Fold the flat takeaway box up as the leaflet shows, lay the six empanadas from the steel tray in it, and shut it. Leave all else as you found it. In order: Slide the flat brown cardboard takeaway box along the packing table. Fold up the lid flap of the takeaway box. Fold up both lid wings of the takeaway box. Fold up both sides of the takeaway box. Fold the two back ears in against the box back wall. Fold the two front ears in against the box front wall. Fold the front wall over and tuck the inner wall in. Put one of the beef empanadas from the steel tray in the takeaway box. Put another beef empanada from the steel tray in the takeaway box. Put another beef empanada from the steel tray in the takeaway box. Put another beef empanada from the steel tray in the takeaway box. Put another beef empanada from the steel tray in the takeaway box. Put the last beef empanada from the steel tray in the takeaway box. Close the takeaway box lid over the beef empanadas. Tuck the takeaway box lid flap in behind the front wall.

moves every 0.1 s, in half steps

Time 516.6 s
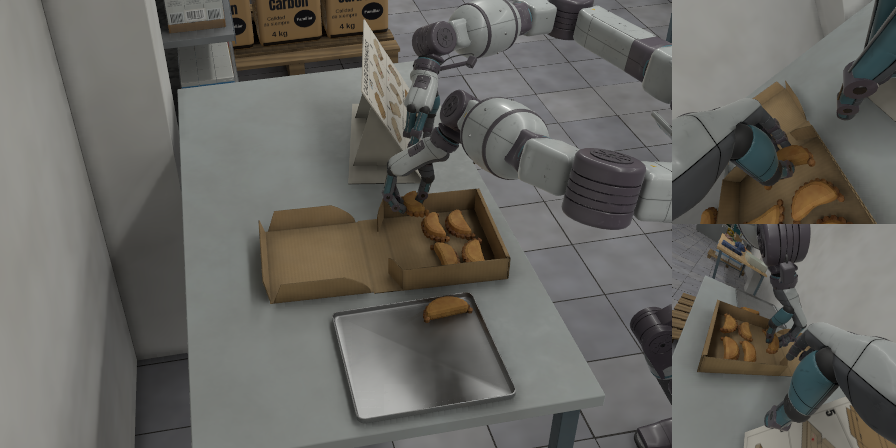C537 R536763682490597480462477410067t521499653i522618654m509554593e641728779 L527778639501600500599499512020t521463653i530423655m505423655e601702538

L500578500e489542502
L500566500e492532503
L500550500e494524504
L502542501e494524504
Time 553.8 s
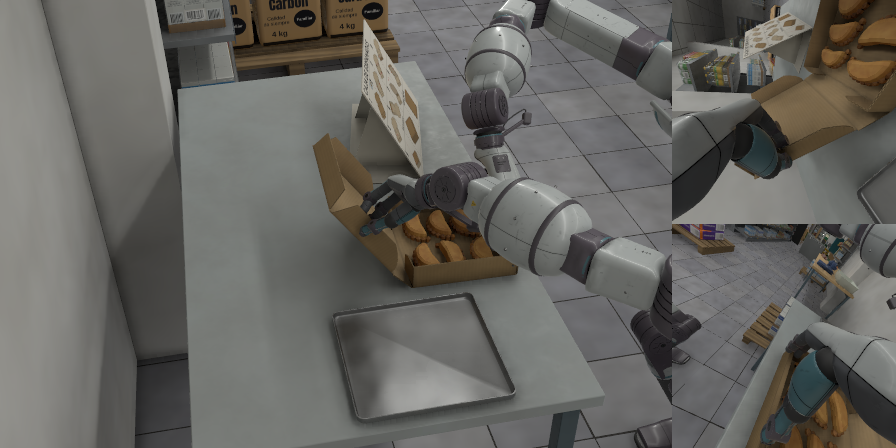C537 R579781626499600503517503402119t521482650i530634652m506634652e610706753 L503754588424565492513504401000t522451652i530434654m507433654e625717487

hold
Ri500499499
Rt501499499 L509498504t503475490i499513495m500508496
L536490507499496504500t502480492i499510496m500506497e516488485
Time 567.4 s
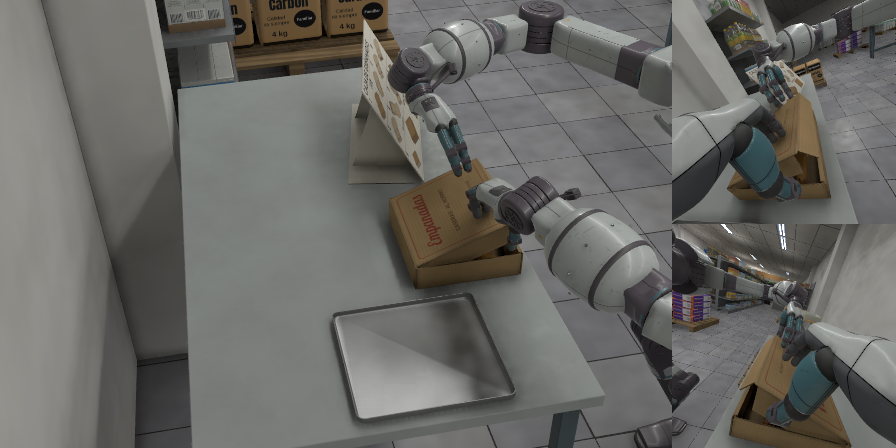C537 R556760657535588467505463407086t521505654i530611655m506611655e620730765 L571766601504596528550522416085t521494653i530388655m506390654e644730469

R479468498501500503500t500501500i500498500m500498500 L512490509457460505500i500501500
R469480486505502508500t500504500i500495500m500495500 L510490514462456498500t500503500i500498500m500496500
R458494471511504517500 L506490524470452495500t500505500i500495500m500494500
R444506457516508525500t500504500e468478471 L504492534480446490500i500495500
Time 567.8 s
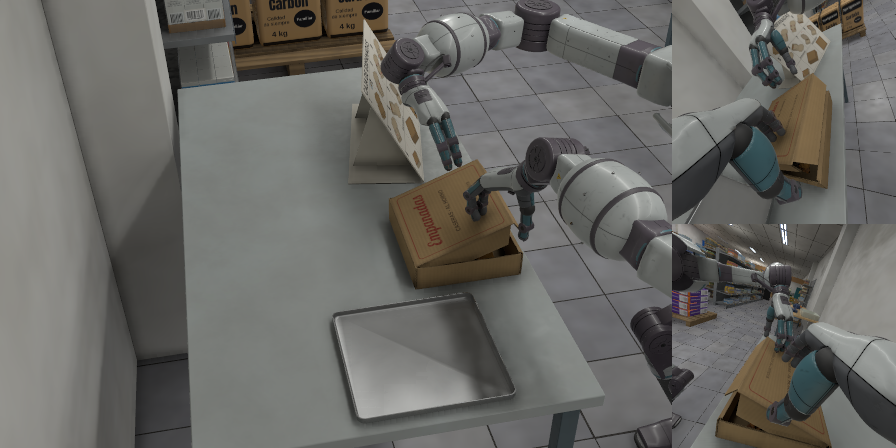C537 R550756654530591470506467406079t522507654i530607655m506607655e615727762 L573765603500600503574502433092t521497653i530384655m506386654e637712477

R436514448520510531500i500498500e466472466 L502494539485444488500e442442568
R434520443521510534500t500508500i500494500m500497500e463472462 L501494543488444487500e440438578
R433522440520510533500t500499500i500499500m500499500e458474454 L499494547490448488500t500496500i500502500m500502500
R431528433520506525500t500499500i500502500e448480440 L498498551494456493500t500493500i500505500m500505500
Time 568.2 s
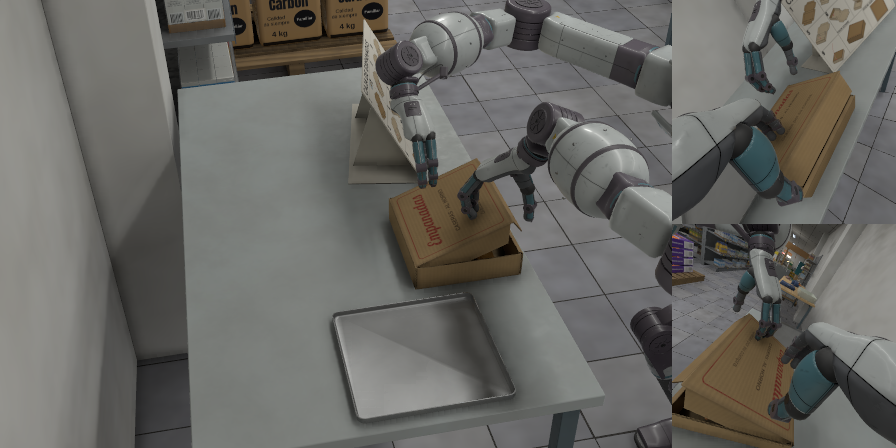C537 R535760643508598483505482402071t522513654i530603655m506605655e607722753 L574763611510599497594489467096t521499653i530382655m506384654e625700492

R429534422519500518500i500503500m500501500e436480420 L495500554496466500500i500505500m500505500
R429540411517496511500 L489504556498474506500i500506500m500505500
R431544412517494506500 L488506555500480506500i500506500m500504500
R446556428514496503500 L489504545502486507500t500496500i500502500m500501500
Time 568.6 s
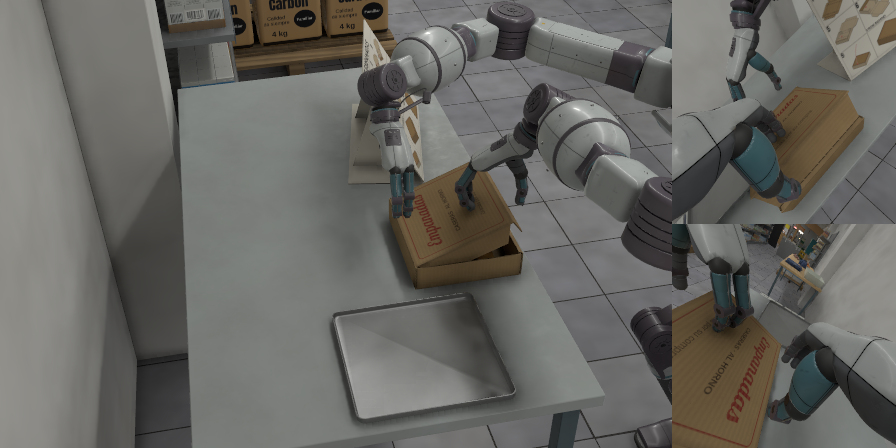C537 R520767627501600496507495400076t521510654i530606655m506606655e592720734 L572764623509600498599491487083t521493653i529389654m506391654e616696506

R463568450509498504500e464512437 L494502532500490506500t500492500i500504500m500502500
R483582477e480524469 L498502516t500500501i500502500m500501500
R498580493501500503500e494532493 Lt500503500
R514564503e504528512 Li501501500
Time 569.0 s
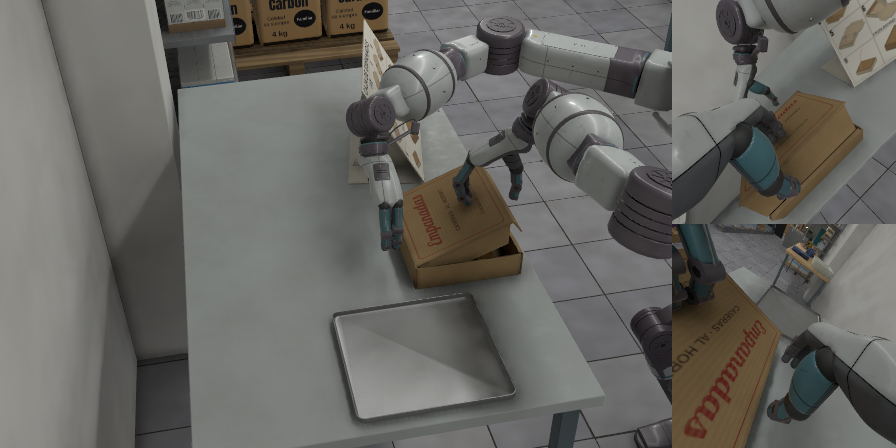C537 R515783621501600500508500400076t521510654i530606655m506606655e587724725 L571764627507600498599493492079t521491653i529391654m506392654e613695511

R519534505e508514518
R516514504e506506513
Re502502505
L500500500
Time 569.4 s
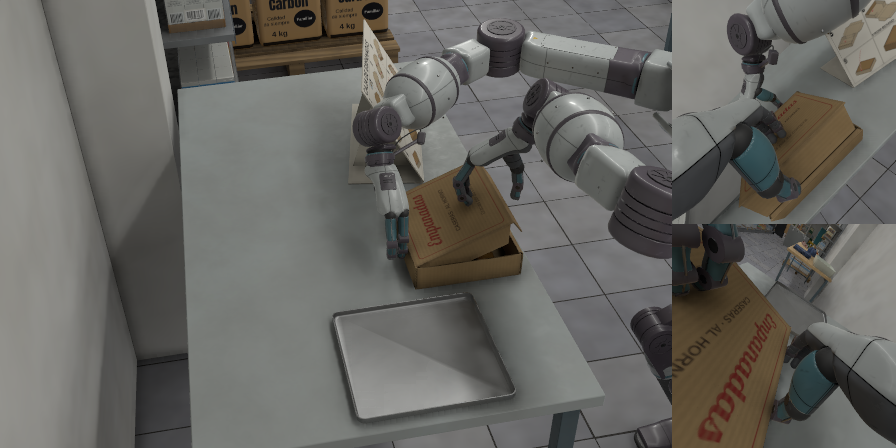C537 R518787621500600500508500400076t521510654i530606655m506606655e588726727 L571764627506600499599493492080t521492653i530392654m506392654e613695511

hold
L498502499502500501500
L490508498502500505500
L481514495500500511500
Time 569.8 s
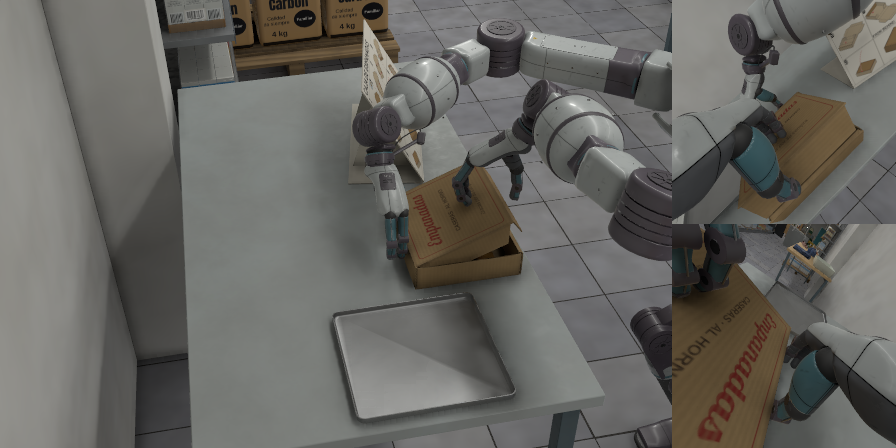C537 R518787621500600500508500400076t521510654i530606655m506606655e588726727 L571764627506600499599494491080t521492653i530392654m506392654e614696511

L476520495499500513500
L478522496501500513500i499500501e498510499
L484526496501500513500e498510499
L489528496501500515500
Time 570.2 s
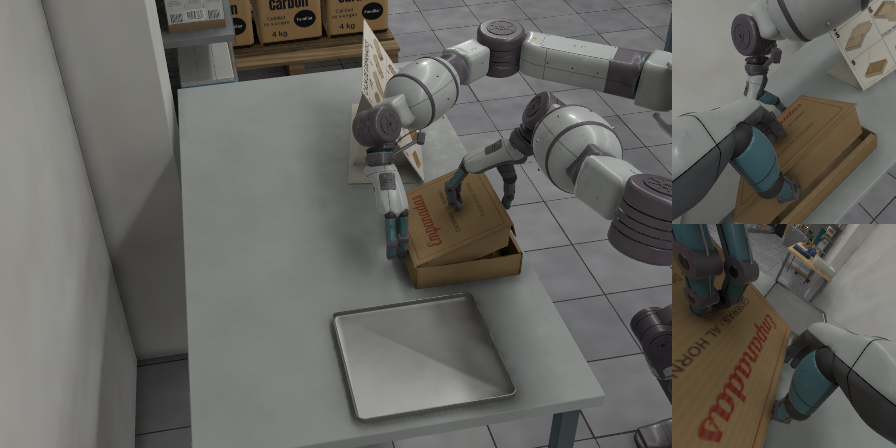C537 R518787621500600500508500400076t521510654i530606655m506606655e588726727 L565769626496600500600504492083t522495653i530392655m506392654e613698510

L498530499500500517500t500497500
L506532500501500515500t499495501i500500499
L514530503500500511500t499494501
Ri501501500 L516526502499500502500t499494501
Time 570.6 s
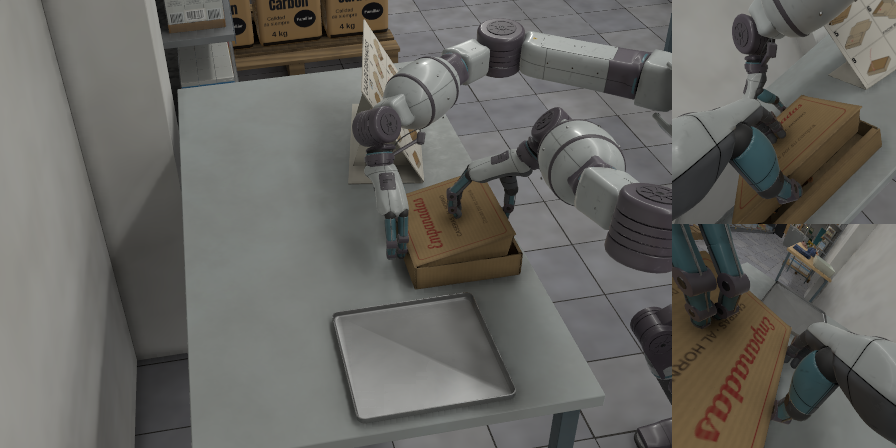C537 R518787621500600500508500400076t521510653i529606655m506606655e588726727 L566775626486599500599514492083t522495653i529392654m506391654e612702510

L518518503498500489500t499494500e497500503
Rt501500499 L519512505500500477500t500496500i500503500e499498504
L515514506500500478500t500494500i500506500m500504500e497502503
L510520502499500487500t501493500i500506501m500505500e496506505
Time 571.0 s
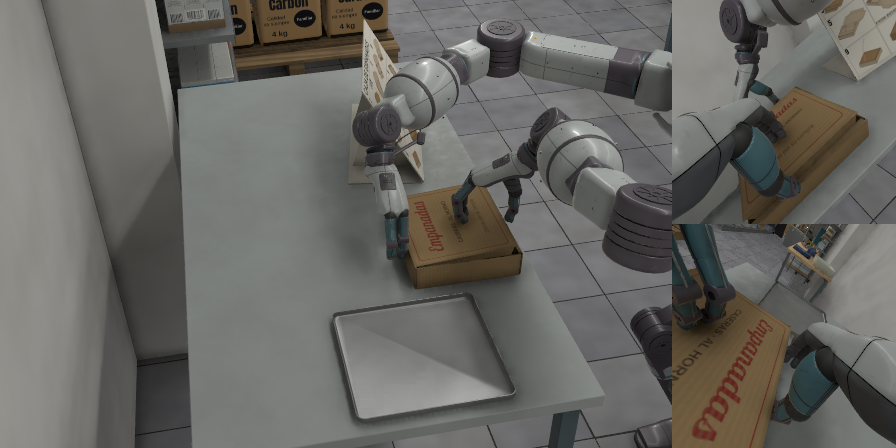C537 R518788621500600500508500400076t521510653i530607655m506606655e588726727 L570778627496600500600504492077t521490653i529393654m506391654e611702511

Rt500499500 L504522500499500491500t500503500i501498500m500501500
R500502500 L502522501500500494500
Rt500500501 L502512501500500496500i501496500m500498500
Ri499499500 L502510501i501495500m500498500
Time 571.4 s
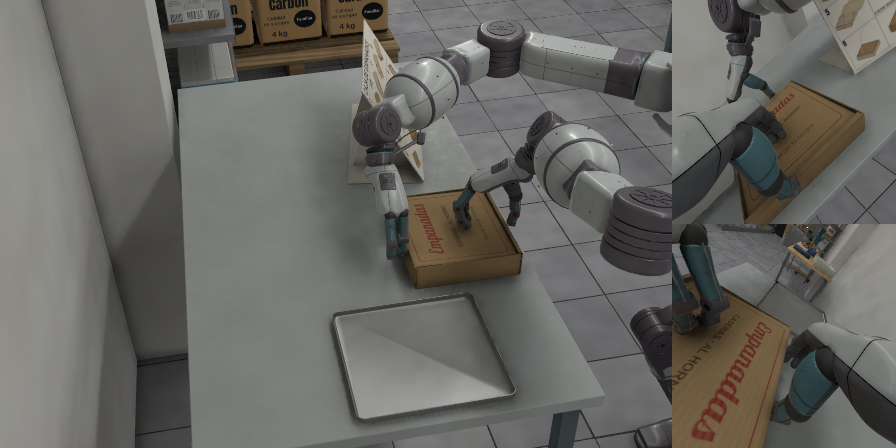C537 R518787621500600500508500400077t521509653i530607655m506606655e588726727 L571781627500600499600500492078t521492653i530394654m506393654e611704512

hold
hold
R485488499 L500480500m500499501
R475468497 L503450493i501496501e515468489
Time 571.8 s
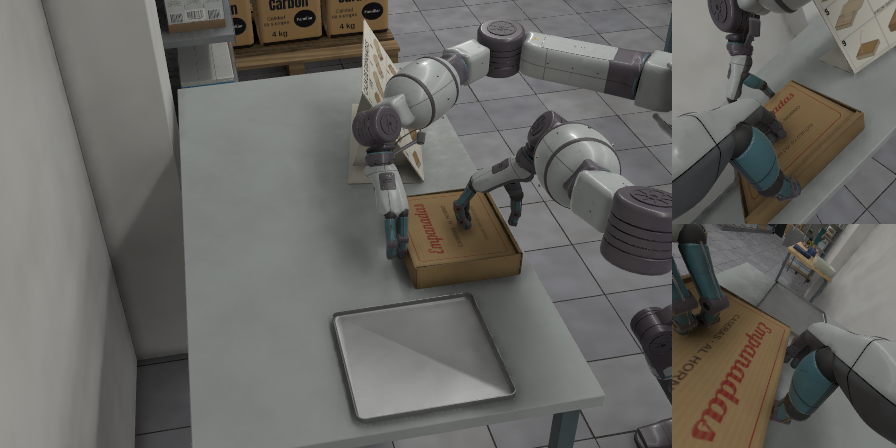C537 R517787621500600500508500400076t521509654i529606655m506606655e588726727 L571780627500600499600500492081t521492653i530391654m506391654e611703512

R481432504i501500500e497468490 L514428464i500499500e535460460
R498402512e506454502 L529422434i499502500m500501500e556460431
R517386523e516450521 L539426419e567466421
R530392533e524454533 L541432421e568474423
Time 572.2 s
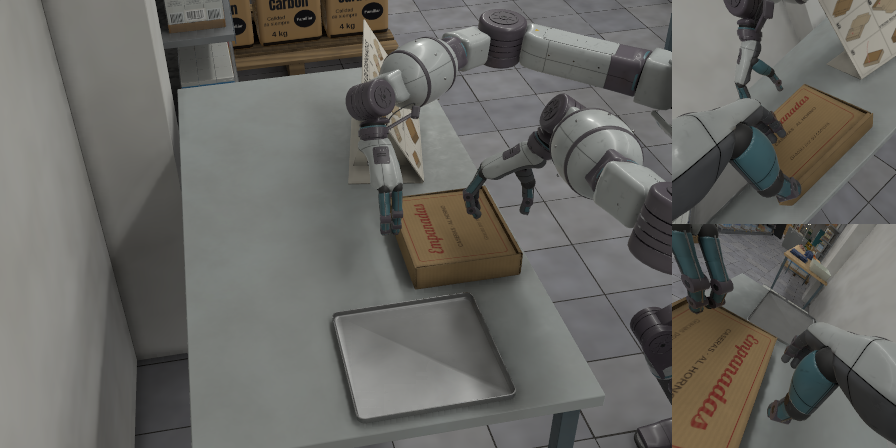C537 R516769623500600500508500400076t521510654i530606655m506606655e589718727 L576765616501600499600499492081t521492653i530391655m506391655e621695500

R539402549e533458549 L537444431i500501500e565480431
R547410561e540464558 L533454436e565482437
R555416564e544470559 L532458439e563484441
R554420559e543476555 L531460441
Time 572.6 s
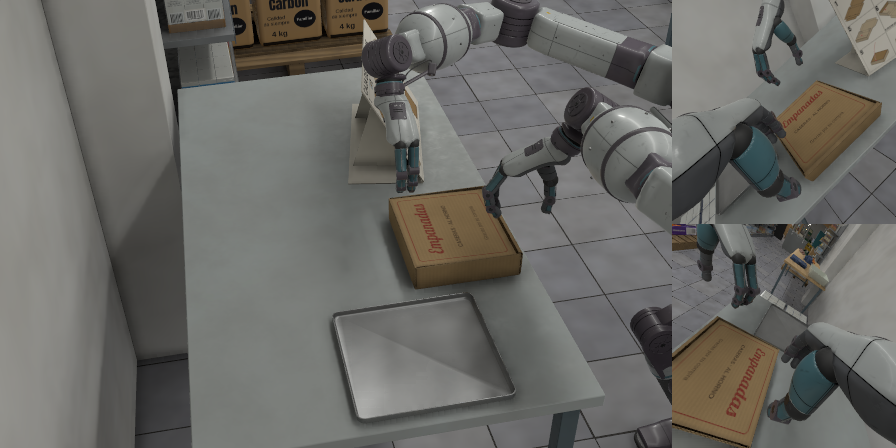C537 R525749635499600500508500400076t521510654i530606655m506606655e597711739 L583754601501600499600499492081t521492653i530392655m506392655e634692486

R543438544e531482537 L523468455
R525462529e519490522 L513480471
R510484512e506494507 L505492487
Re502494501
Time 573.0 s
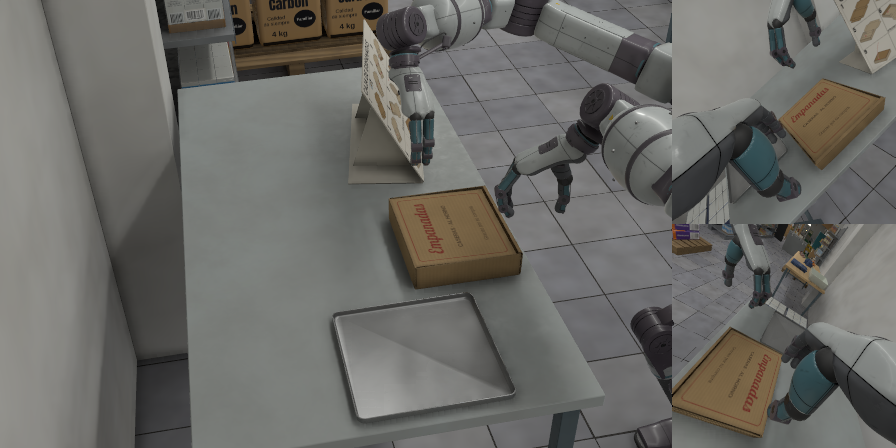C537 R532740641499600500508500400076t521510654i530606655m506606655e602708745 L587749594501600499600499492081t521492653i530392655m506392655e642691480

hold
R500500500
hold
L500500500
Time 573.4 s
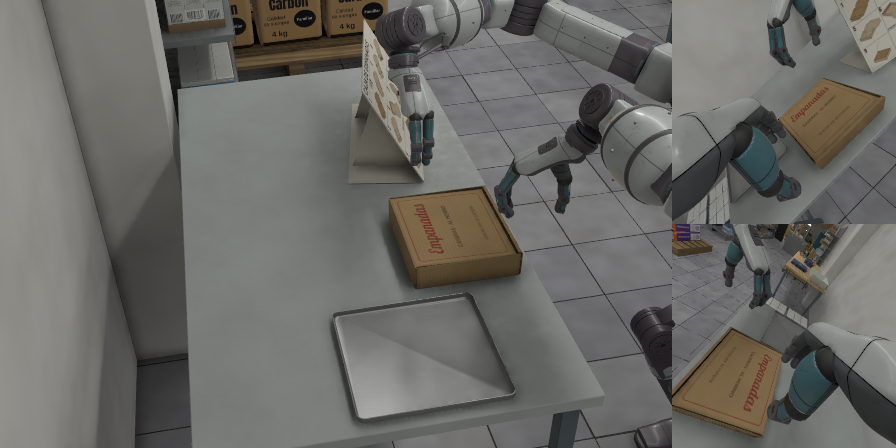C537 R532740641500600500508500400076t521510654i530606655m506606655e602707745 L587749594501600499600499492081t521492653i530392655m506392655e642691480

hold
hold
hold
hold
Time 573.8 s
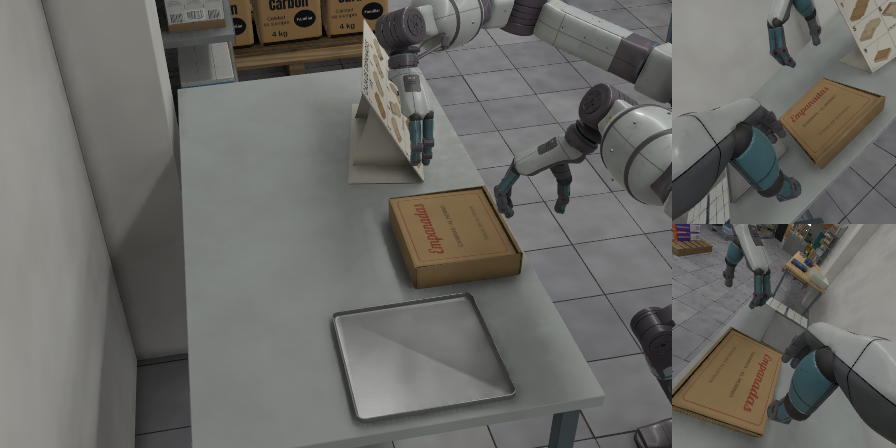C537 R532740641500600500508500400076t521510654i530606655m506606655e602708745 L587749594501600499600499492081t521492653i530392655m506392655e642691480

hold
hold
hold
hold
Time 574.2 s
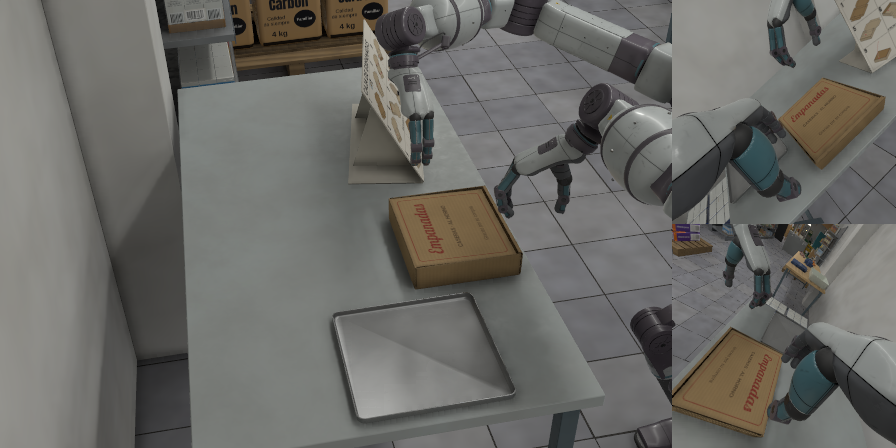C537 R532740641500600500508500400076t521510654i530606655m506606655e602707745 L587749594501600499600499492081t521492653i530392655m506392655e642691480

done
